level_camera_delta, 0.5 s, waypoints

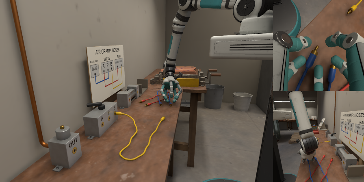R 199 332 1012, -8 68 -73, -92 23 31, 49, tips 0 -33 146, 32 -10 147, 19 26 147, -19 26 146, -31 -10 147. Base. Camera 380, -1 27 96, 100 4 0

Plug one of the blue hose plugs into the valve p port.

R498520499500500500496t500502500i495501500m498497500r502497500l503501500 B500500500
